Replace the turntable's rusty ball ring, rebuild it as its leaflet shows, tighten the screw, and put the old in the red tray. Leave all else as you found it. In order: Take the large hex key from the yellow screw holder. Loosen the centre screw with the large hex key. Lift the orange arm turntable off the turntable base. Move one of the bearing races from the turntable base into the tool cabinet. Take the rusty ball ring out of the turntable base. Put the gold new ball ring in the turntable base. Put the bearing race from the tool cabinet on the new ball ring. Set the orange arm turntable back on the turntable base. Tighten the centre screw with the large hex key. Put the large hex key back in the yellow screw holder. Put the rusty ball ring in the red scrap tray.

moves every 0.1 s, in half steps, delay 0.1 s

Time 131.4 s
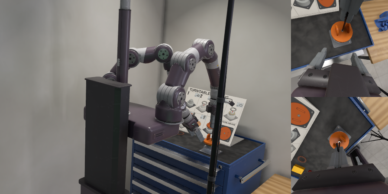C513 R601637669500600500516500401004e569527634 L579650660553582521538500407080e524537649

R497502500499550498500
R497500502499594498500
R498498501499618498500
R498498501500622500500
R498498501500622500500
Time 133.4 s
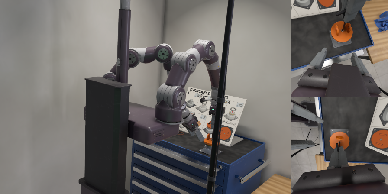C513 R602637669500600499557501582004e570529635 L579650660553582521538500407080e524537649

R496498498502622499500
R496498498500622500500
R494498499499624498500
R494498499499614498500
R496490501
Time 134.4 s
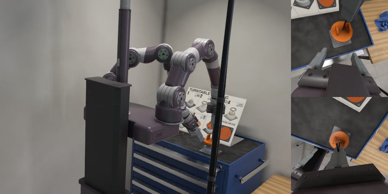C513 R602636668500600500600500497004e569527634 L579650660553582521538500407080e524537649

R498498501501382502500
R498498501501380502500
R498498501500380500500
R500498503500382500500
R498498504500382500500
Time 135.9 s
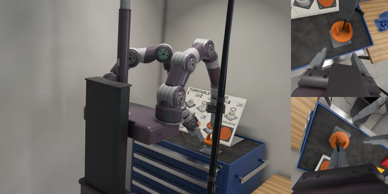C513 R601636669500600500400500491004e569527634 L579650660553582521538500407080e524537649

R494498499500380500500
R495498497500380500500
R495498497500380500500
R498498497501380502500
R498498497501388502500
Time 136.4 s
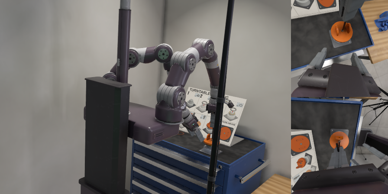C513 R601636669500600500452500412004e569527634 L579650660553582521538500407080e524537649

R498498497500428500500
R497498500500472500500
hold
hold
R497500500502494499500
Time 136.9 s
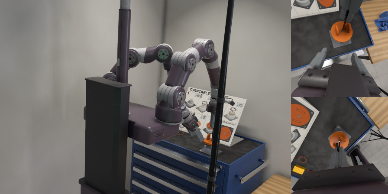C513 R601636669500600500515500401004e569527634 L579650660553582521538500407080e524537649

R496502501502490499500
R494502499500492500500
R496504498
R497504500
R497504500500508497500
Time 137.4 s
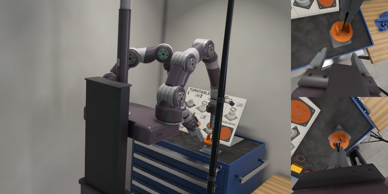C513 R601637669500600500520500402004e569528634 L579650660553582521538500407080e524537649

R496502501499548498500
R497498502500594500500
R497498502500618500500
R498498501500622500500
R500498503500624500500
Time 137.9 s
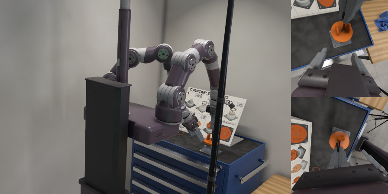C513 R601637669500600500465500406004e569528635 L579650660553582521538500407080e524537649

R500498503500622500500
R498498501499622498500
R498498501500622500500
R500498500500624500500
R500498500500624500500
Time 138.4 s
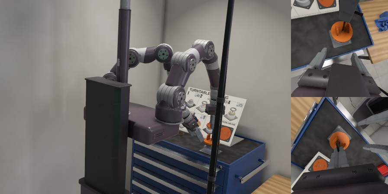C513 R601638670500600500400500491004e569528635 L579650660553582521538500407080e524537649

R499498498500622500500
R499498498502622499500
R499498498500624500500
R499498498500624500500
R499498498500624500500
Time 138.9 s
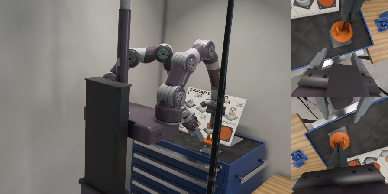C513 R602638669500600500448500586004e570529635 L579650660553582521538500407080e524537649

R496498498502622499500
R496498498502622499500
R496498498500622500500
R496498498500624500500
R494498499500624500500
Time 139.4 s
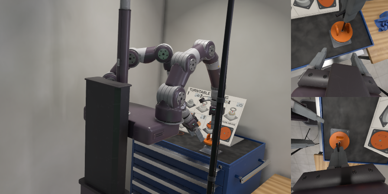C513 R602638669500600500554500584004e570528635 L579650660553582521538500407080e524537649

R494498499502624499500
R494498499500622500500
R494498499500624500500
R496498501500614500500
R496490501
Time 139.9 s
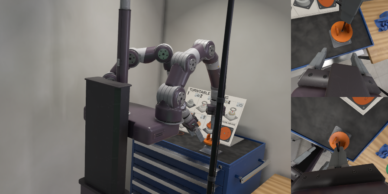C513 R601638668500600500599500488004e570528634 L579650660553582521538500407080e524537649

R497484500500498500500
R498484501502440499500
R497492500502404499500
R499498498500390500500
R500498500500386500500
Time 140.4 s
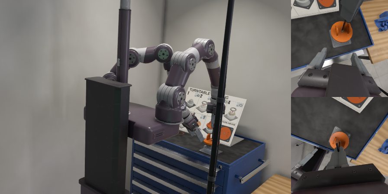C513 R601636668500600501600500498004e569527634 L579650660553582521538500407080e524537649

R500498500500386500500
R498498501500386500500
R498498501500386500500
R497498502500386500500
R497498502500386500500
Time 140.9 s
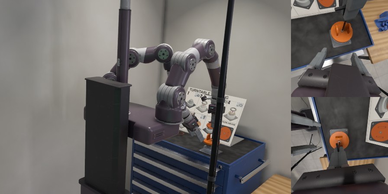C513 R602636669500600500553500585004e569527634 L579650660553582521538500407080e524537649

R497498502500384500500
R497498502500384500500
R497498502500386500500
R497498502500386500500
R494498502500384500500
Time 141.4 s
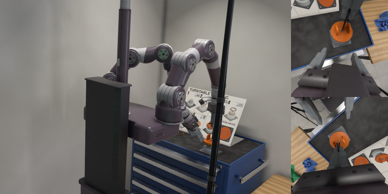C513 R602636669500600500453500588004e570528634 L579650660553582521538500407080e524537649

R493498501500386500500
R493498501500386500500
R494496499500386500500
R494496499500384500500
R494498499500386500500
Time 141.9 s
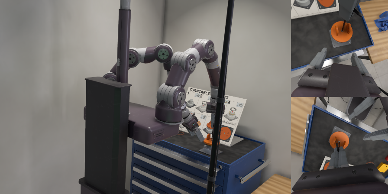C513 R601636670500600500400500503004e569528635 L579650660553582521538500407080e524537649

R496498498500392500500
R496498498500432500500
R497498500502474499500
hold
R497498500500498500500
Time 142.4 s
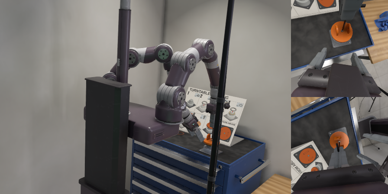C513 R601636669500600500423500437004e569527634 L579650660553582521538500407080e524537649

hold
hold
R497500500500504500500
R497502500500508500500
R497504500
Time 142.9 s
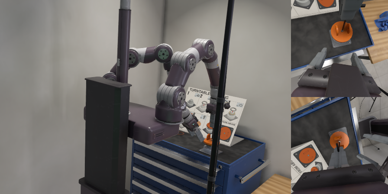C513 R601636669500600500423500437004e569527635 L579650660553582521538500407080e524537649

R497504500
R497506500
R497508500500506500500
R497508500500542500500
R498504501500582500500
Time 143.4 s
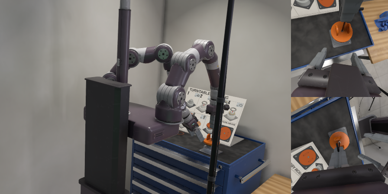C513 R601638670500600500420500440004e570529635 L579650660553582521538500407080e524537649

R498504501500602500500
R500504500500606500500
R500504500500606500500
R499504498500606500500
R499504498500608500500
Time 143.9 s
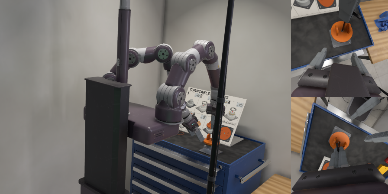C513 R602638670500600500402500519004e570529635 L579650660553582521538500407080e524537649

R499504498500608500500
R499504498500608500500
R499504498500606500500
R499504498500598500500
R499504498500588500500
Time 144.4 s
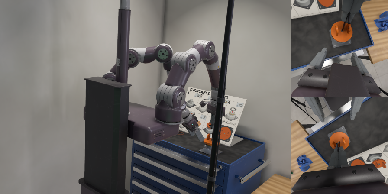C513 R602638669500600500459500591004e570529635 L578650660553582521538500407080e524537649

R496504498500584500500
R496504498500582500500
R496504498500582500500
R496504498500578500500
R496504498500550500500
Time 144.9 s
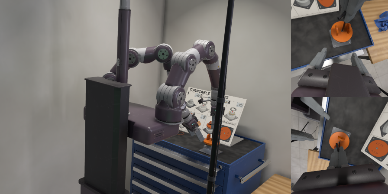C513 R602638669500600500532500595004e570529635 L579650660553582521538500407080e524537649

R497504500498522501500
hold
hold
R496504498500522500500
R496504498500540500500
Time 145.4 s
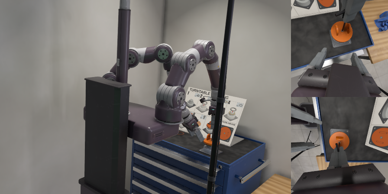C513 R602638669500600500552500586004e570529635 L578650660553582521538500407080e524537649

R496504498500548500500
R496504498500548500500
R496504498500532500500
hold
hold
